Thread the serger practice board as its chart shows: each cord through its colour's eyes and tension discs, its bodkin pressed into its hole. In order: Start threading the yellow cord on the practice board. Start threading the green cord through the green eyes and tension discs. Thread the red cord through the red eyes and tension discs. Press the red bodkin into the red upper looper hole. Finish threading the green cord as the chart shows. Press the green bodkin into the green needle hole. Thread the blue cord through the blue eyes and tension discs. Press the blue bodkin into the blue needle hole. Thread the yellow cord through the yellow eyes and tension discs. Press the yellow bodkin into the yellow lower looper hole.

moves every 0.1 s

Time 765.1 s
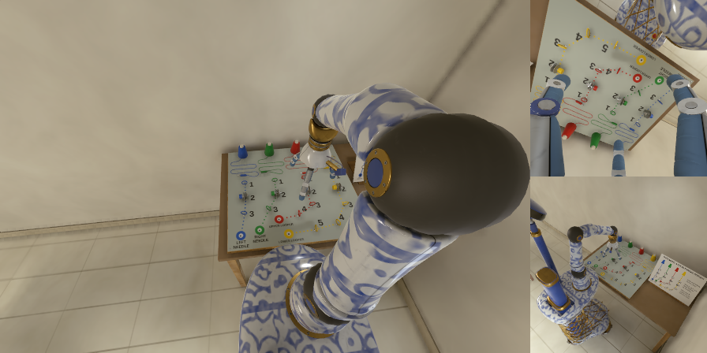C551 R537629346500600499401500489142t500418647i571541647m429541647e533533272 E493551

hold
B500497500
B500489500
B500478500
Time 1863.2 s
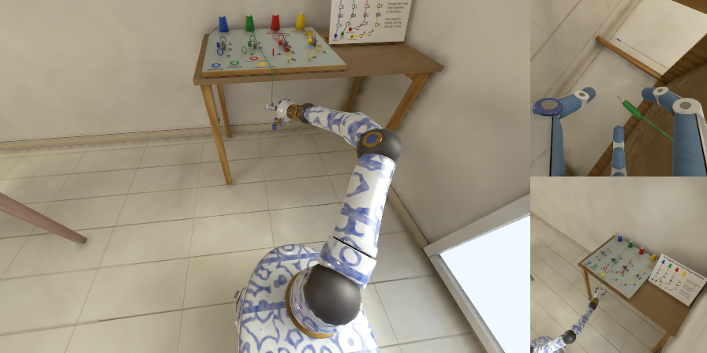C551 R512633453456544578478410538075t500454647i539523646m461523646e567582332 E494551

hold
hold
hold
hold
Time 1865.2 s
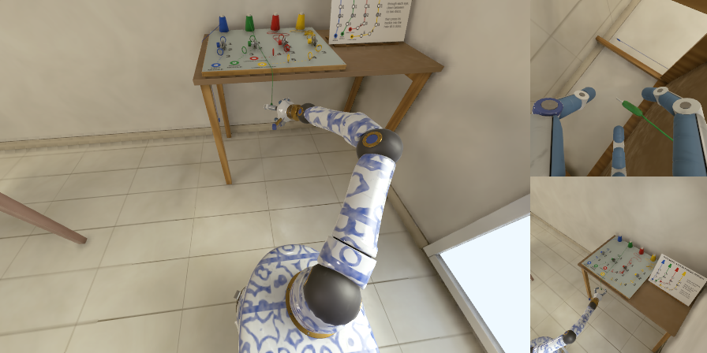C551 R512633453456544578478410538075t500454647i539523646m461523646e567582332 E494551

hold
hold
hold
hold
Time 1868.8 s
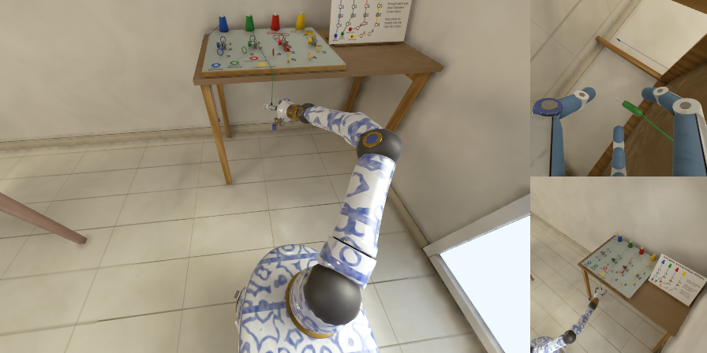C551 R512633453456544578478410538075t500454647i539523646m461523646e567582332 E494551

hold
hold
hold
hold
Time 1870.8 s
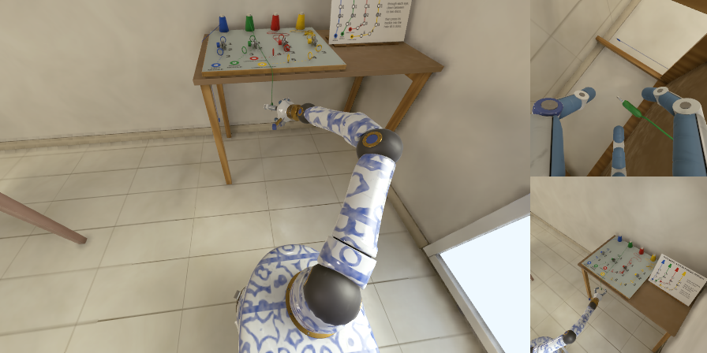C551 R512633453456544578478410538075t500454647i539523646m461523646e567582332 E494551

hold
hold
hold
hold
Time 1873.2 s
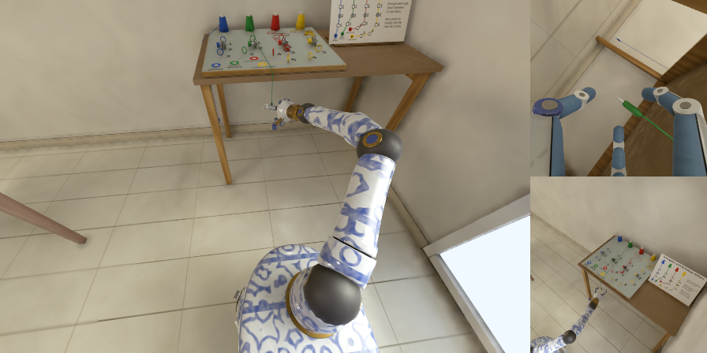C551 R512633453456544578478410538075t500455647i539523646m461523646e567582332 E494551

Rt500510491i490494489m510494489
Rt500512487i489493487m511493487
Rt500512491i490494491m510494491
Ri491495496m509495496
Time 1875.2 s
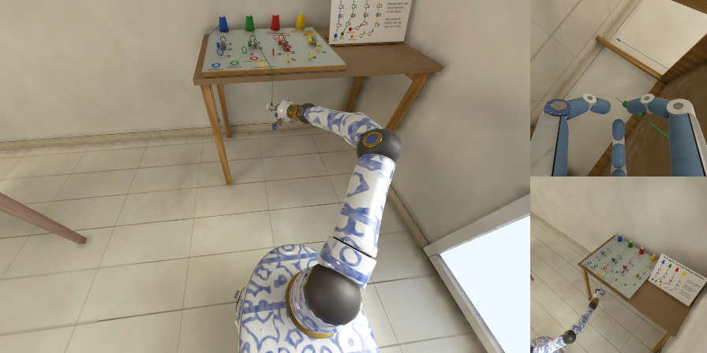C551 R512633453456544578478410538026t500479632i518510633m482510633e567582332 E494551

hold
hold
hold
hold
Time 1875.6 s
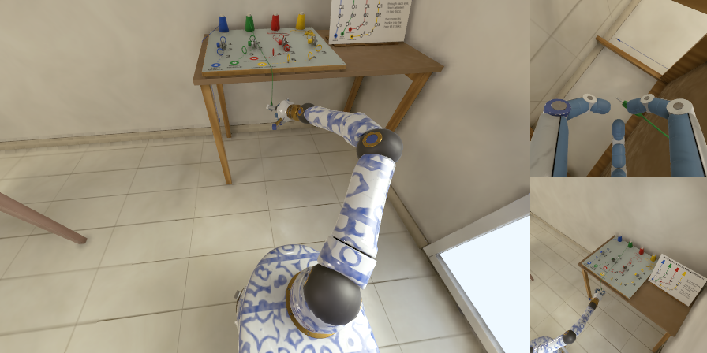C551 R512633453456544578478410538026t500479632i518510633m482510633e567582332 E494551

R499500501
R497500502
R497500503
R497499503
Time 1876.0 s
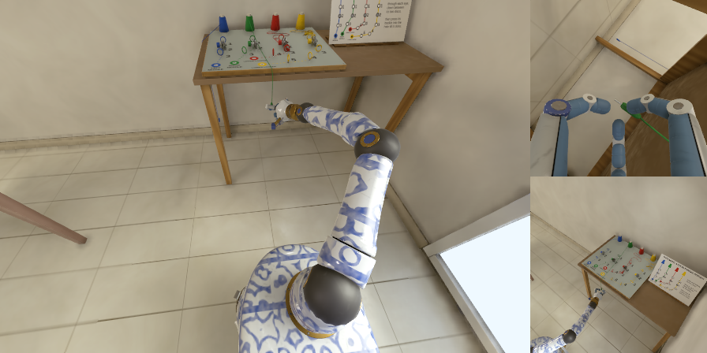C551 R510633454456544578478410538026t500479632i518510633m482510633e566582332 E494551

R497499503
R497500503
R497500503
R497500502
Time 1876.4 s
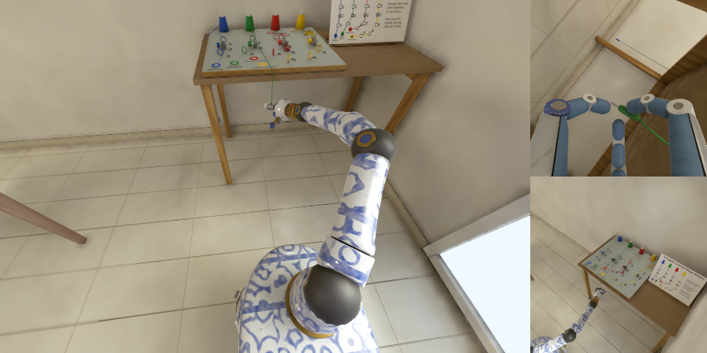C551 R509633455456544578478410538026t500479632i518510633m482510633e565583333 E494551

R497500502
R497499503
hold
hold
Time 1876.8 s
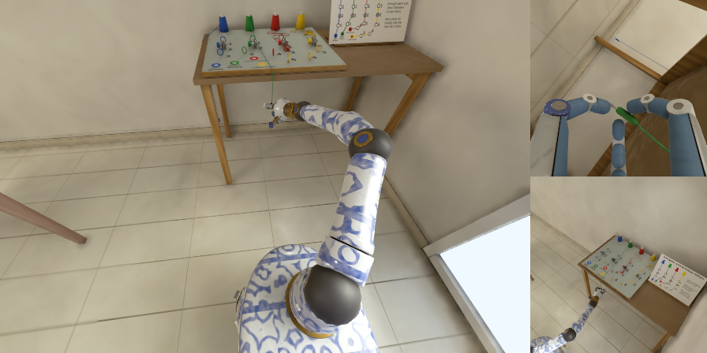C551 R508633456456544578478410538026t500479632i518510633m482510633e564583334 E494551

hold
R500500500
hold
hold
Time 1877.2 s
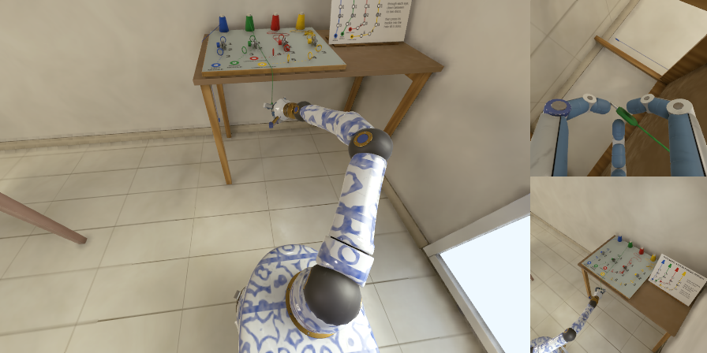C551 R508633456456544578478410538026t500479632i518510633m482510633e564583334 E494551

hold
hold
hold
hold
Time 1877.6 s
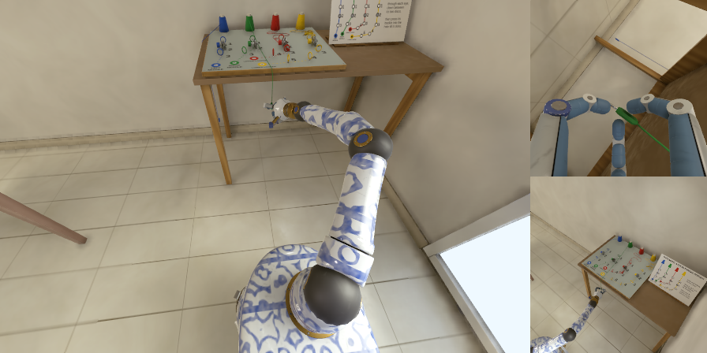C551 R508633456456544578478410538026t500479632i518510633m482510633e564583334 E494551

hold
hold
hold
hold
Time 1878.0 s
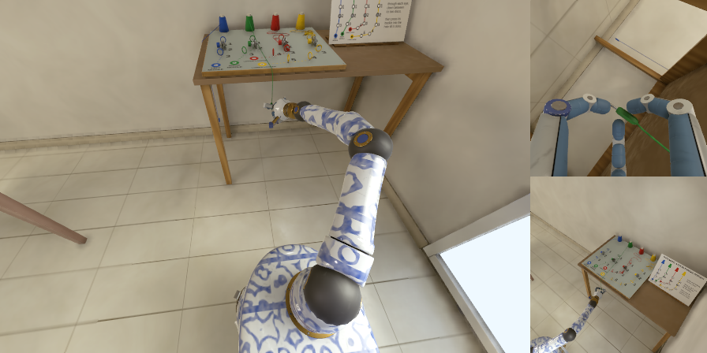C551 R508633456456544578478410538026t500479632i518510633m482510633e564583334 E494551

hold
hold
hold
hold
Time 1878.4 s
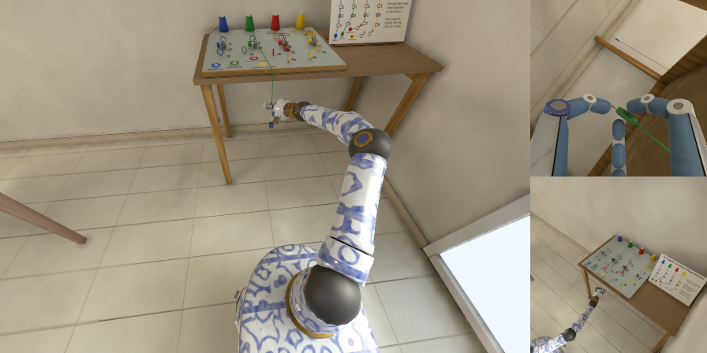C551 R508633456456544578478410538026t500479632i518510633m482510633e564583334 E494551

hold
hold
Rt500501500i499499500m501499500
Rt500505500i495497500m505497500
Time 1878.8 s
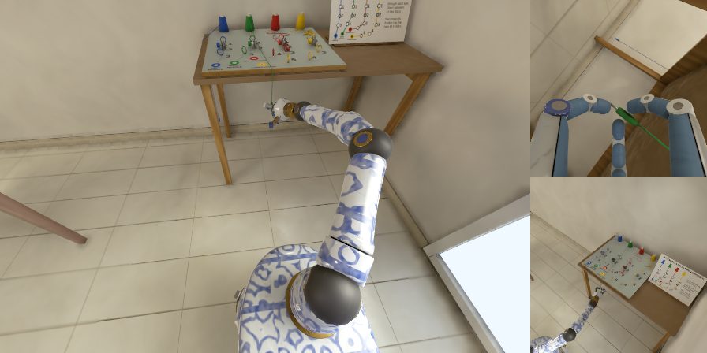C551 R508633456456544578478410538025t500480632i518510633m482510633e564583334 E494551

hold
Rt500504500i495497500m505497500
Rt500504500i496498500m504498500
Rt500504500m503498500
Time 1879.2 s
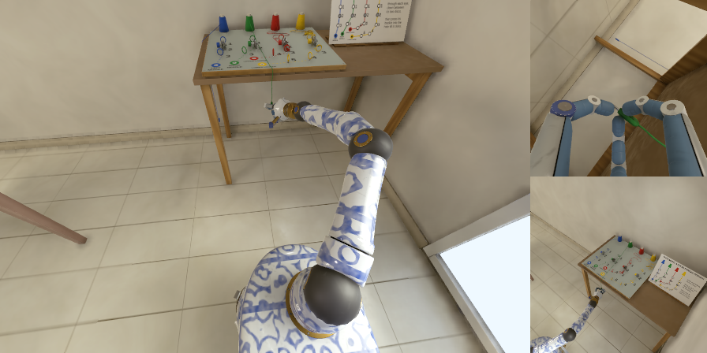C551 R508633456456544578478410538013t500485633i512507633m488507633e564583334 E494551

Rt500499500i499499499m501499499
Rt500500499i497499498m503499498
Rt500501499i496498498m503498498
Rt500500501i500500501m500500501
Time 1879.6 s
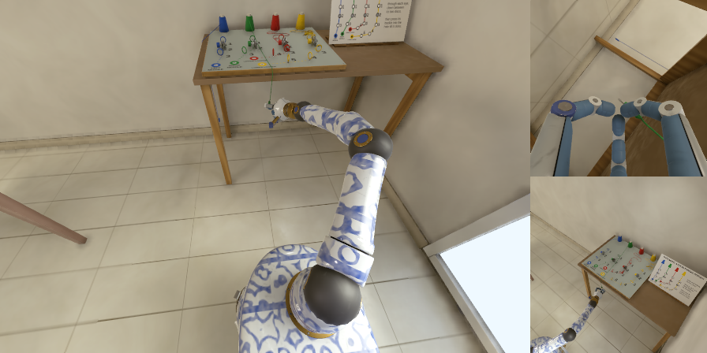C551 R508633456456544578478410538008t500486632i509505631m490505631e564583334 E494551

Rt500500501i500500501m500500501
Rt500501500i499499500m501499500
Rt500502500i501500500m500501500
hold
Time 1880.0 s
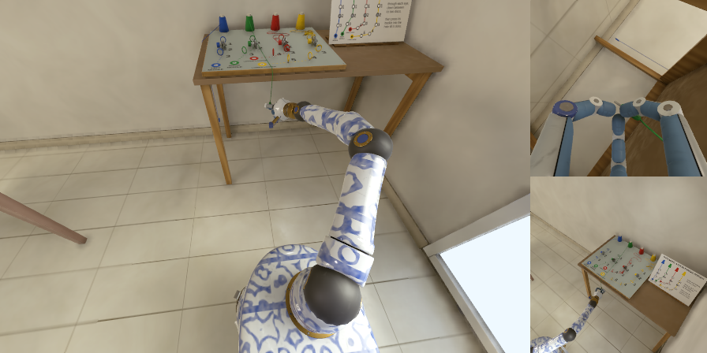C551 R508633456456544578478410538007t500487632i510505632m491505632e564583334 E494551

hold
Rm499500500
hold
hold
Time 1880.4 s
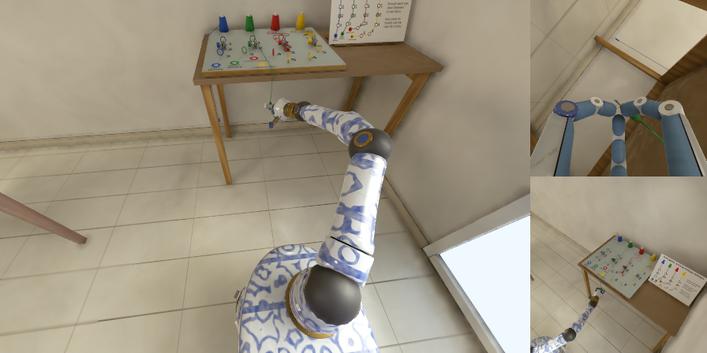C551 R508633456456544578478410538008t500488633i511506632m490506632e564583334 E494551

hold
hold
hold
hold
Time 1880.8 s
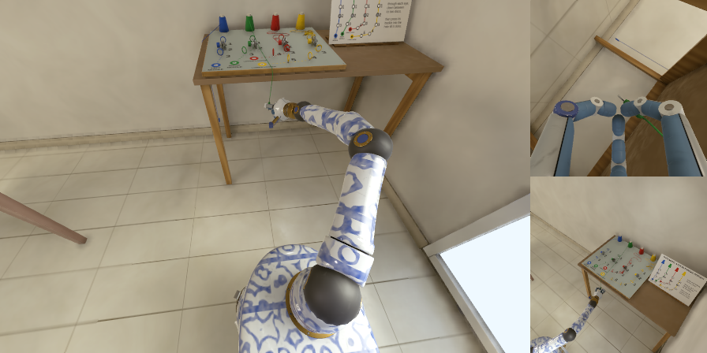C551 R508633456456544578478410538008t500488633i511506632m490506632e564583334 E494551

hold
hold
hold
hold
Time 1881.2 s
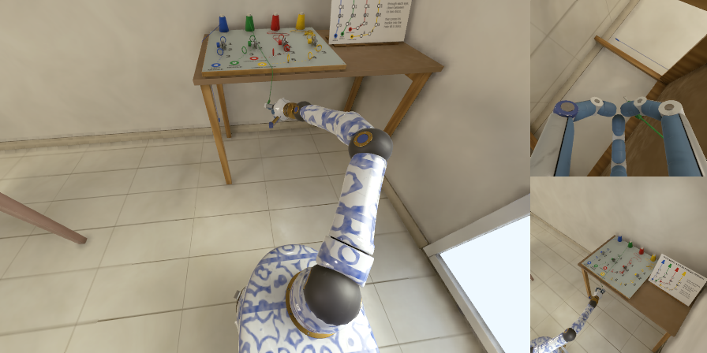C551 R508633456456544578478410538008t500488633i511506632m490506632e564583334 E494551

hold
Rt500496500i503502500m496502500
Rt500491500i508505500m492505500
hold
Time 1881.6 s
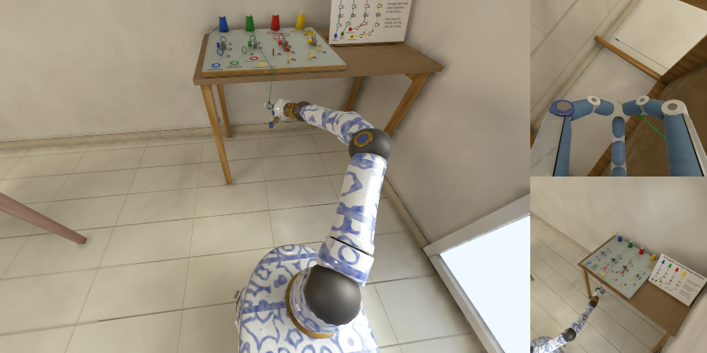C551 R508633456456544578478410538019t500482633i515508632m485508632e564583334 E494551

hold
hold
hold
hold
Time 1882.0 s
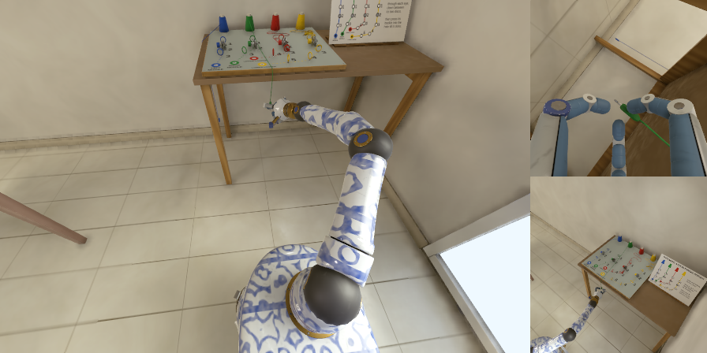C551 R508633456456544578478410538027t500479633i518511632m482511632e564583334 E494551

hold
hold
hold
hold
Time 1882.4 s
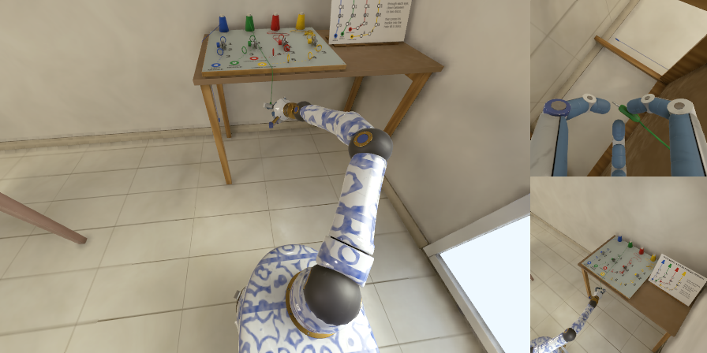C551 R508633456456544578478410538027t500479633i519511632m482511632e564583334 E494551

hold
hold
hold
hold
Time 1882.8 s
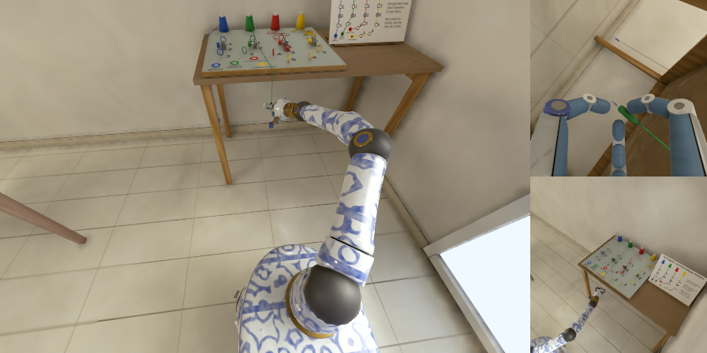C551 R508633456456544578478410538027t500479633i519511632m482511632e564583334 E494551

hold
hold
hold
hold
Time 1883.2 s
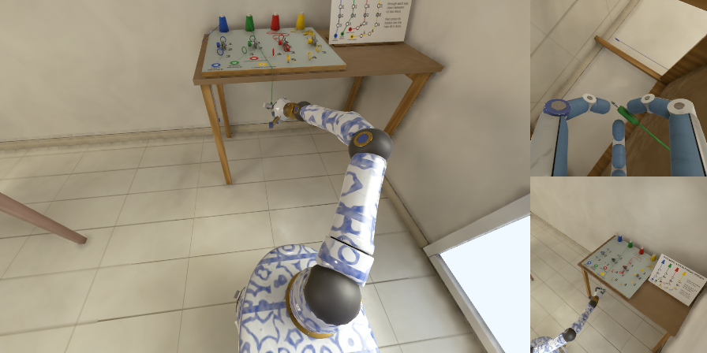C551 R508633456456544578478410538027t500479633i519511632m482511632e564583334 E494551

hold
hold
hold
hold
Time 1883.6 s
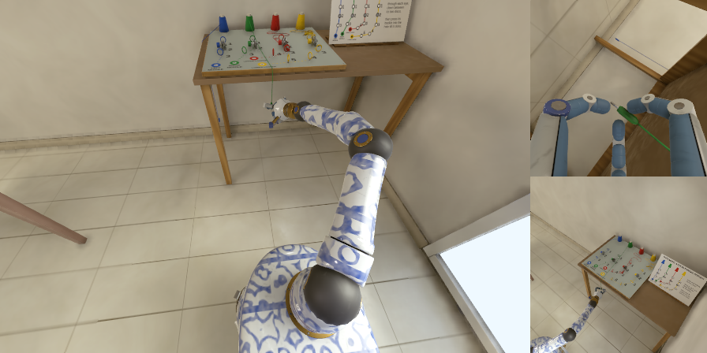C551 R508633456456544578478410538027t500479633i519511632m482511632e564583334 E494551

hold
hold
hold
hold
